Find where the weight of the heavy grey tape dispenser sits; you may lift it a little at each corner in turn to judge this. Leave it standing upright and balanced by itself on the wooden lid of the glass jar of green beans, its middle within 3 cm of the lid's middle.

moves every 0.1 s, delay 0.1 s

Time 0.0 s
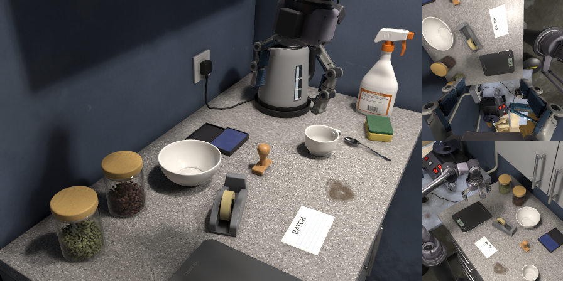C532 R529579401485598492570505429106

hold
R496506504501498498500
R490516510504495496500
R483527515506492494500
R478536518508490492500
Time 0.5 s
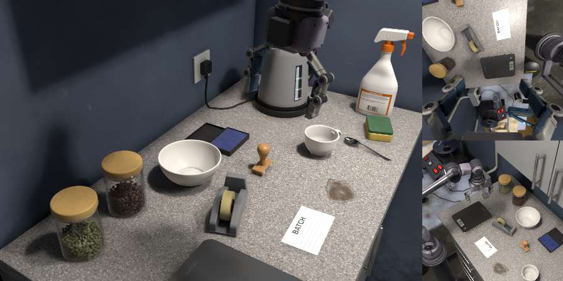C532 R525586405491599496575504434106

R476541518509489491500
R477544517510488492500
R479545517511488492500
R481546516511488493500
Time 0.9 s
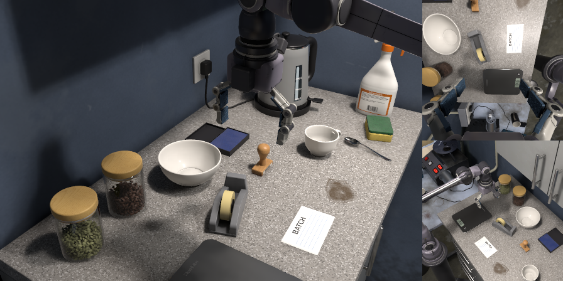C532 R515605412503599510586502449106

R484547515511489493500
R487548514512489494500
R489548514512488495500
R492549514512488495500
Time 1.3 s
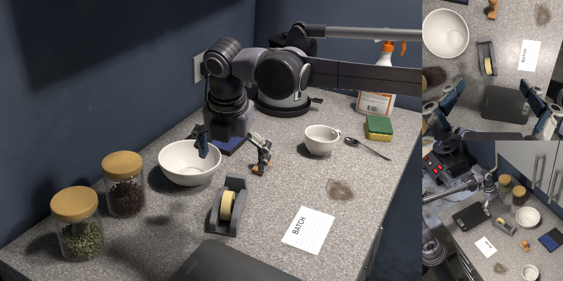C532 R509626419509595528594501465106

R496543511510490496500
R499533508508492497500
R500519504505495498500
R500507502
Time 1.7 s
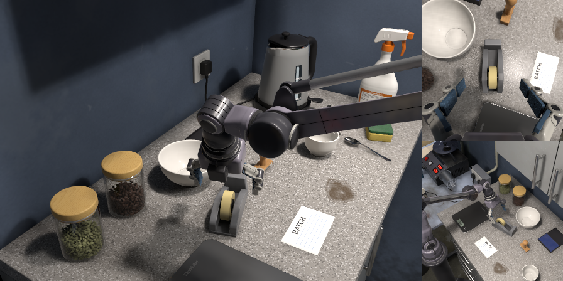C532 R508641422510591541597500477106

hold
hold
R500502501500500500477
R501512505
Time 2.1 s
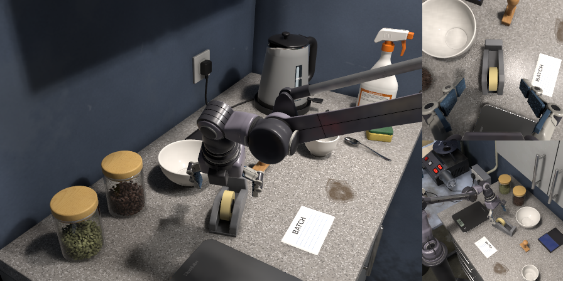C532 R508642423510590542597500477104

R502523511
R503530514
R503532515
R502526512
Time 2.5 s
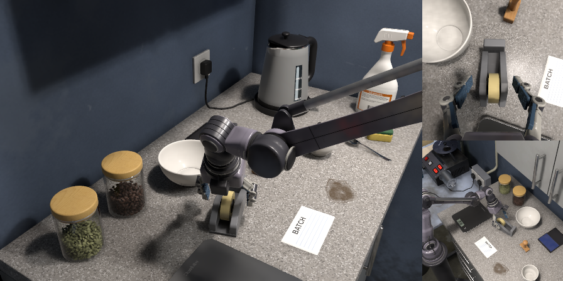C532 R509654428510590542597500477083

R501517508
R501508503
hold
R500500500
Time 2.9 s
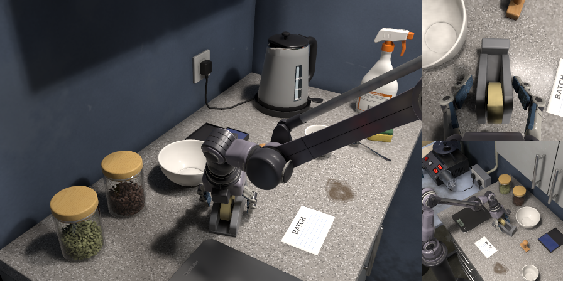C532 R509658430510590542597500477083

R500499500500501500473
hold
R500500500
hold
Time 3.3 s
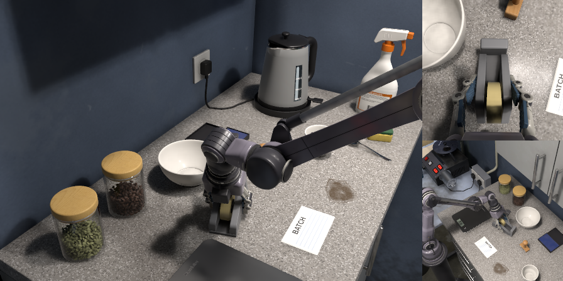C532 R510658430511590541597499476058

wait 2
R498498501
R498494501
R499490501
R500488500
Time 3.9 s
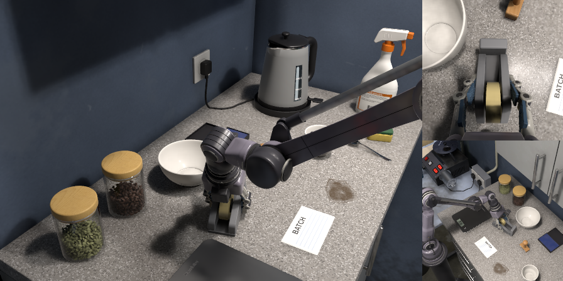C532 R509657430510591541597500476058

R500490499
hold
hold
hold
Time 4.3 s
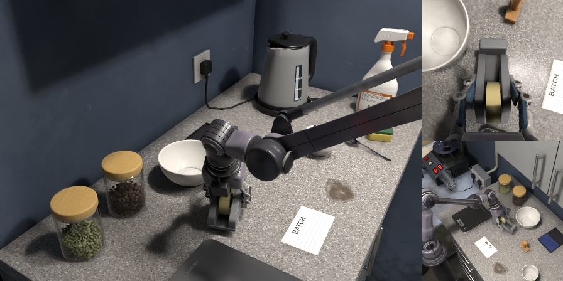C532 R509654430510591541597500476058

R500491498500500500490
R500482496500500500490
R499471493500500500490
R496462491500499500500
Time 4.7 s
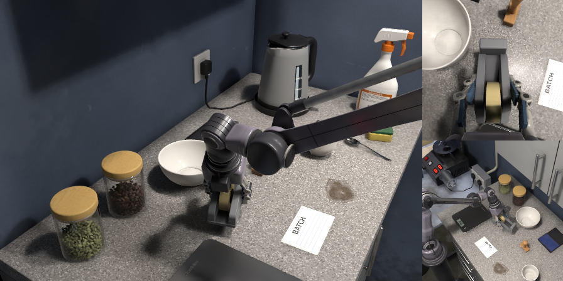C532 R509647429510591541597500476058

R490456489500497500500
R484453488501493500500
R478455488501488500500
R471460488500484500500
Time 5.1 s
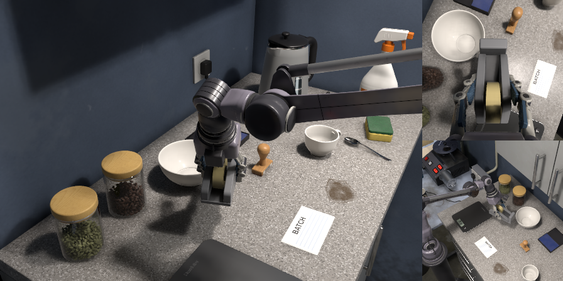C532 R502628424505590542599500487057

R464467488500482500500
R459473488500481500500
R456479488500481500500
R454484488500481501500
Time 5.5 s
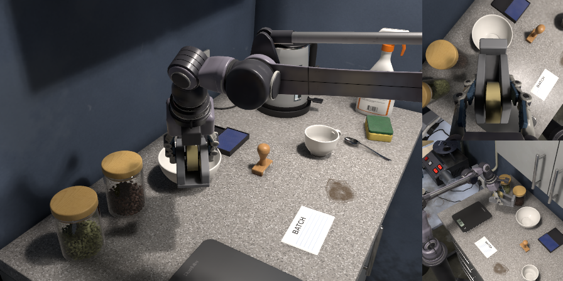C532 R485616418494591542599500515057

R452489488501481501500
R451492487501481500500
R450496486500482500500
R451500486500482500500
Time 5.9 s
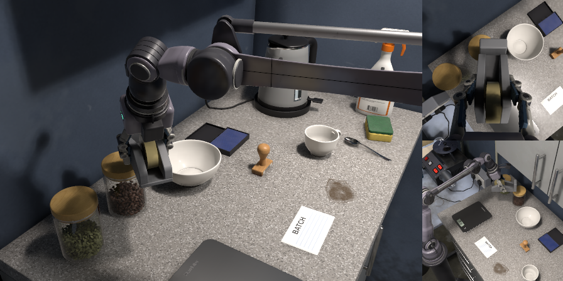C532 R464613413483591539591499542057

R452503485500481501500
R454505484500481501500
R459508486500484501500
R466509488500487500500
